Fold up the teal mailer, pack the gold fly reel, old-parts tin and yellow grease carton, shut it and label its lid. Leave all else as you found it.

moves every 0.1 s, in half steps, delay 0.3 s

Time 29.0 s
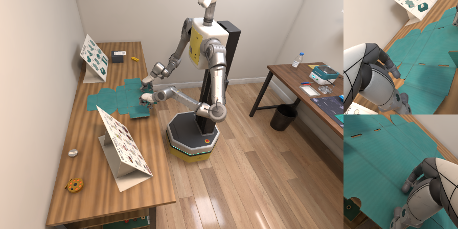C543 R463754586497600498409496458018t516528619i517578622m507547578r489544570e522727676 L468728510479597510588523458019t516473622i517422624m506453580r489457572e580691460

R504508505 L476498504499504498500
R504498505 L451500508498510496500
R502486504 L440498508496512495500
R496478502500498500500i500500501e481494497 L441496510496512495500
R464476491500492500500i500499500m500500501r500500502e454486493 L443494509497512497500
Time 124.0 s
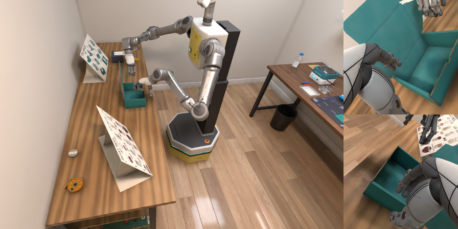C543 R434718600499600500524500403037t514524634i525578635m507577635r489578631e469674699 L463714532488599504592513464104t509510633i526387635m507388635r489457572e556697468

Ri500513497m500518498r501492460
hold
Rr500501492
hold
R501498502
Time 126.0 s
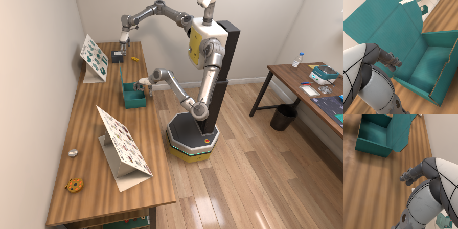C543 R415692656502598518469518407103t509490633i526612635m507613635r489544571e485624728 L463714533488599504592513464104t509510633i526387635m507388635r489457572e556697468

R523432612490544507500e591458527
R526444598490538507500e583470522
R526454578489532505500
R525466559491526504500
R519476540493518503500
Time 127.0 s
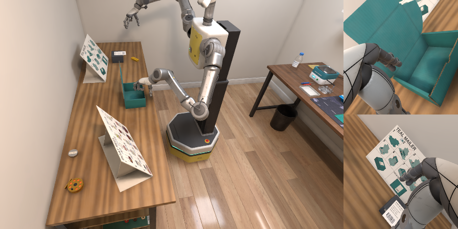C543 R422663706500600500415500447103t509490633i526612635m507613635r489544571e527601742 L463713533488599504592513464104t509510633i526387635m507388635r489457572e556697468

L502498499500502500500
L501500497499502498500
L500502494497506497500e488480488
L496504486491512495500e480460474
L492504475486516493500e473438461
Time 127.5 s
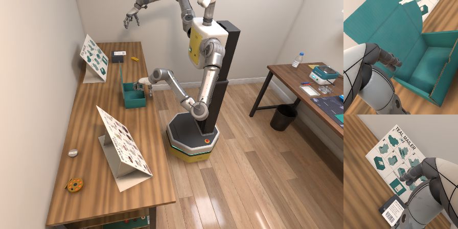C543 R422663707500600500415500447103t509490633i526612635m507613635r489544571e527601742 L463713533488599504592513464104t509510633i526387635m507388635r489457572e556697468

L489504459483518490500e470416454
L488500440479518487500e470396450
L488492416477514486500e476374447
L489480392479510485500e487358449
L492464369480504484500e502346454
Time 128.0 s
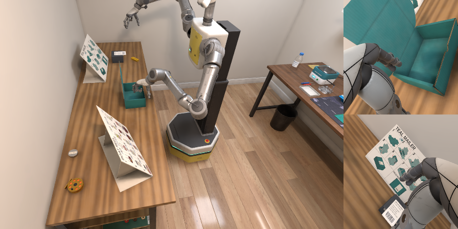C543 R422663707500600500415500447103t509490633i526612635m507613635r489544571e527602742 L461715527494600495588503452104t509510633i526387635m507388635r489457572e551684460

L497444349484494487500e519344464
R504496498 L506424335487486490500e539344473
L518406332491480495500e558352484
L529394336496476502500e569374495
L539390345503472507500e581394503
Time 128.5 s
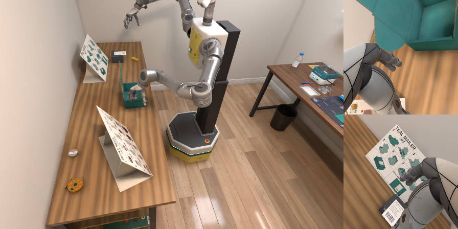C543 R422663707500600500415500447103t509490633i526612635m507613635r489544571e527601742 L459708495507597475584481449104t509510633i526387635m507388635r489457572e550645447

L547392359507470512500e586412509
L552400376509472516500e585438512
L552414396508474518500e577456513
L549430416509478516500e566470513
L542446439508482514500e550482511
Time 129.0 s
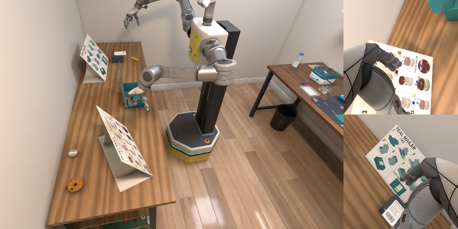C543 R422663707500600500415500447103t509490633i526612635m507613635r489544571e527601742 L467681452510597477594483470104t509510633i526387635m507388635r489457572e571612446

L529466460505488511500
L517482480502494506500
hold
L502498499
hold
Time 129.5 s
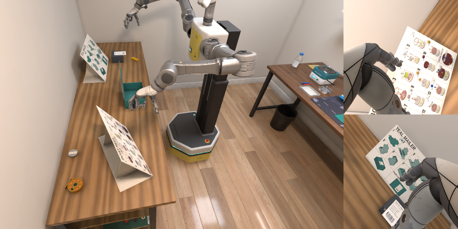C543 R422663706500600500415500447103t509490633i526612635m507613635r489544571e527601742 L478663431499599486599500487104t509510633i526387635m507388635r489457572e589604449

hold
hold
B502503503
B506508507
B510514510
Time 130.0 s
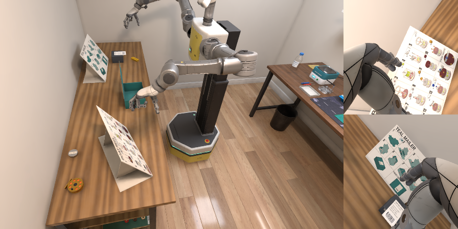C543 R422663706500600500415500447103t509490633i526612635m507613635r489544571e527601742 L478663430498599486599500488104t509510633i526387635m507388635r489457572e590604450

R499498492500500500500 B513519514
B516524519
B519529523
B522534525
B525538529
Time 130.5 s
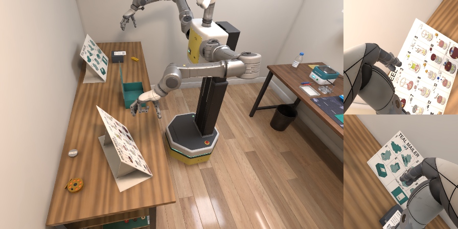C543 R415663693500600500417500444103t509490633i526612635m507613635r489544571e520601734 L482663419499599486600500492104t509510633i526387635m507388635r489457572e592604443

B527541532
B530545535
R504496498 B532549538
B533553540
B535555542
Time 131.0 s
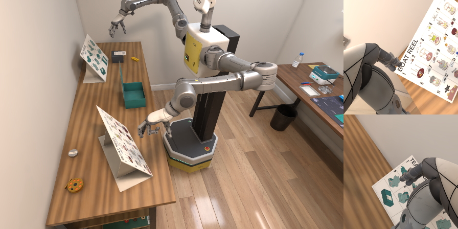C543 R399663651500600500424500435103t509490633i526612635m507613635r489544571e500601706 L495663387501599486600500502104t509510633i526387635m507388635r489457572e601604424

B537557544
B538559546
B538561546
B539561547
B539561547
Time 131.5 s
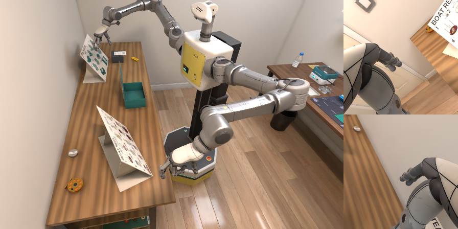C543 R384663588500600500435500424103t509490633i526612635m507613635r489544571e476601659 L521663342503599486598500518104t509510633i526387635m507388635r489457572e620604396

B539561547
B538561546
B538560546
B537558545
B536556543
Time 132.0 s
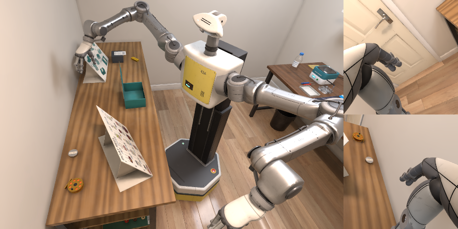C543 R380663514500600500450500413103t509490633i526612635m507613635r489544571e457601601 L558663297505599487593500536104t509510633i526387635m507388635r489457572e645604368

B534554541
B533551539
B531547536
B528543533
B526540531
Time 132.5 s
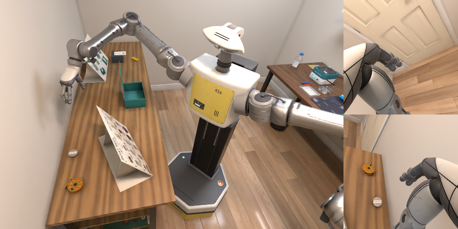C543 R387663447500600500465500406103t509490633i526612635m507613635r489544571e450601545 L599663262507599488586500550104t509510633i526387635m507388635r489457572e674604346

B523536528
B521531524
B518526520
B514521517
B511516513
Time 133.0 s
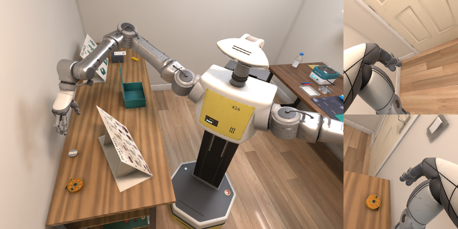C543 R400663400500600500476500403103t509490633i526612635m507613635r489544571e450601502 L632663241508599489580500560104t509510633i526387635m507388635r489457572e697604333

B508511509
B504506504
hold
hold
hold
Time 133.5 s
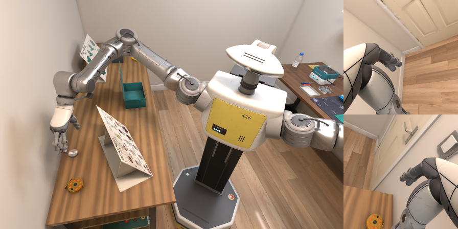C543 R407663380500600500481500402103t509490633i526612635m507613635r489544571e452601482 L647663233509599490577500564104t509510633i526387635m507388635r489457572e708604328

hold
hold
hold
hold
hold
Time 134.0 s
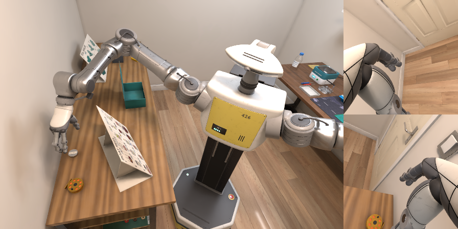C543 R406663380500600500481500402103t509490633i526612635m507613635r489544571e452601481 L647663233509599490577500564104t509510633i526387635m507388635r489457572e709604328

hold
hold
R466514486t501506501i500497501m500496500
R433532474t501507501i500495501m500495500
R429552471i500496500m500495500
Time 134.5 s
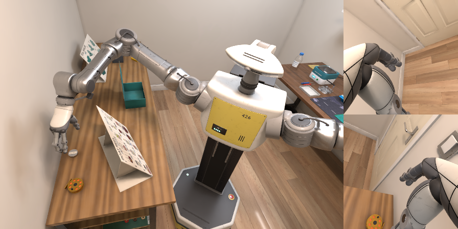C543 R406663380500600500481500402103t509490633i526612635m507613635r489544571e452601481 L647663233509599490577500564104t509510633i526387635m507388635r489457572e709604328

R442568477i500497499m500496500
R462580488t500501500i500501500m500498500
R479586496t500509501i500497501m500495500r500500499
R488588498t500499500i500498500m500499500r501500500
R494592500t500498499r500500501
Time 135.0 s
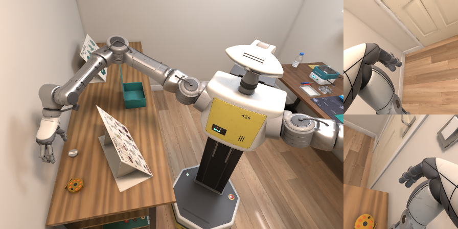C543 R392676374501600500481501402093t510497634i525606635m507606635r489544571e444606470 L646663233509599490577500564104t509510633i526387635m507388635r489457572e709604328

R497592499t499496499r500500501
R500592500
R501592502
R502590504e484534468
R501590502e485536465
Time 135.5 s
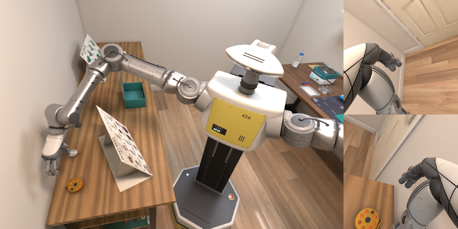C543 R389701373501600500481500402091t510498634i525605635m507605635r489544571e439613463 L647663233509599490577500564104t509510633i526387635m507388635r489457572e709604328

R501582502
R503552503
hold
R501496502
R501496502
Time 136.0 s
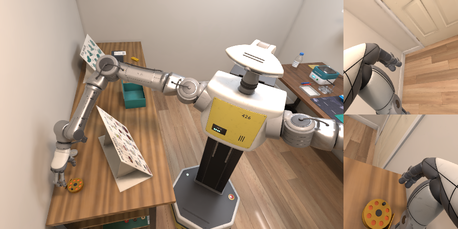C543 R389725373501600500481501402091t510497634i525605635m507605635r489544571e435623455 L647663233509599490577500564104t509510633i526387635m507388635r489457572e709604328

R501504502
R502532499
R501558497
R501568497
R502564499
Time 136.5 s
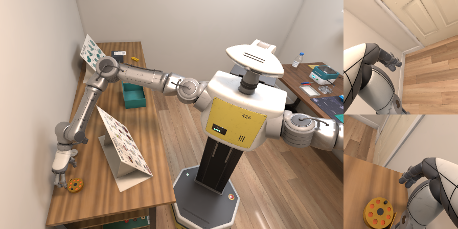C543 R389727373500600500481500402091t510497634i525605635m507605635r489544571e435624454 L647663233509599490577500564104t509510633i526387635m507388635r489457572e709604328

R503558501
R503550501
R501542502
R501532502
R503516501
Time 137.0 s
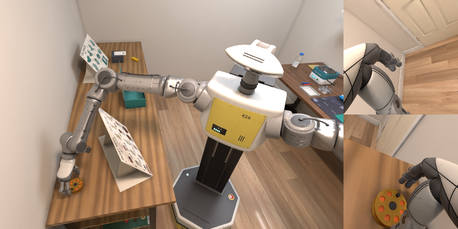C543 R389744372501600500481500402091t510497634i525605635m507605635r489544571e434636449 L647663233509599490577500564104t509510633i526387635m507388635r489457572e709604328

hold
R501498502
Re500498494
hold
hold
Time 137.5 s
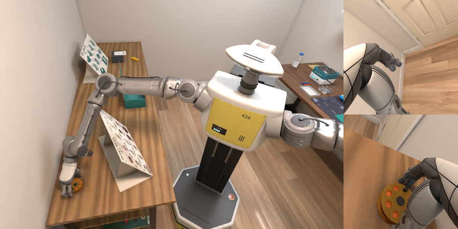C543 R389750372500600500481500402091t510497634i525605635m507605635r489544571e434642448 L647663233509599490577500564104t509510633i526387635m507388635r489457572e709604328

Rt500502500i500498500m500498500
Rt501505500i500495500m500495500
Rt501505500m500495500
Rt501505500i500495500m500495500
Rt501505500i500495500m500495500
Rt501505500i500495500m500495500
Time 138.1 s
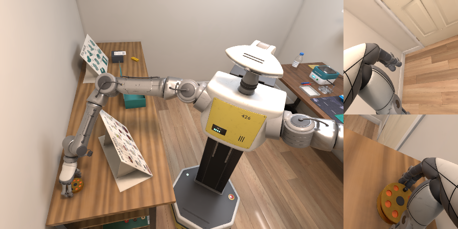C543 R389750372500600500481500402086t510500634i525602635m507603635r489544571e433641447 L647663233509599490577500564104t509510633i526387635m507388635r489457572e709604328

Rt501505500i500495500m500495500
Rt501505500i500495500m500495500
Rt500501500i501500500m500495500
Rt500508500i500497500m500497500r500500499
Rt501517499i499493500m500494499r500500497
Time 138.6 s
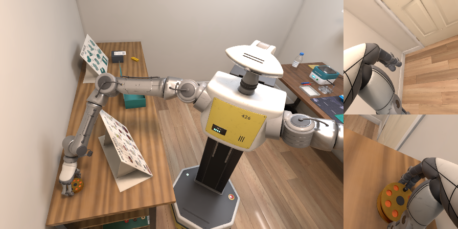C543 R389750372500600500481500402071t511507634i525595635m507594635r489544571e434641447 L647663233509599490577500564104t509510633i526387635m507388635r489457572e709604328

Rt502525498i499489500m500491498
Rt501523498m500490498r500500497
Rt501524498i499487500m500488499r500500497
R503496501t501524498r500500497
R503490501t501524498r500500497
R501480502t501524498m500488498r500501497
R500460500t501524498r500501497
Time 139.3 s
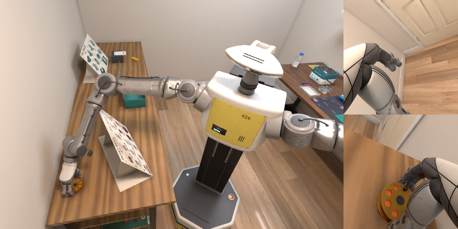C543 R389750372500600500481500402068t512509634i526594635m507593635r489544567e434641447 L647663233509599490577500564104t509510633i526387635m507388635r489457572e709604328

R501442502t501524498r500501497
R501426502t501524497
R501414502t501524497r500501498e505444517
R503404501t501524497e509438520
R503396501t501524497r500501499e511442526
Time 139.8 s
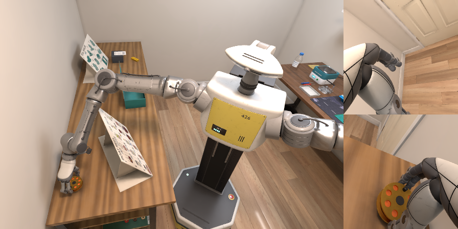C543 R389743372500600500481500402068t512509634i526593636m507593635r489545562e434635449 L647663233509599490577500564104t509510633i526387635m507388635r489457572e709604328

R503394501t501524498
R503394501t501524498
R503396501t501524498
R501394502t501524497
R503394501t502524497
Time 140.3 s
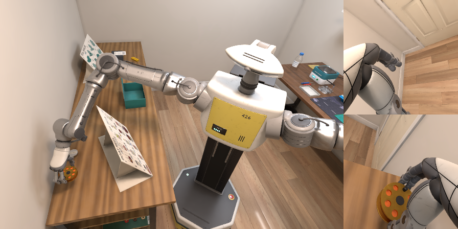C543 R389717372500600500481500402068t512509634i526593636m507593635r489546560e436619457 L647663233509599490577500564104t509510633i526387635m507388635r489457572e709604328

R505396502t502524497
R510398504t502524498
R516398508t502524498
R532404515t502524498
R548416521t502524498
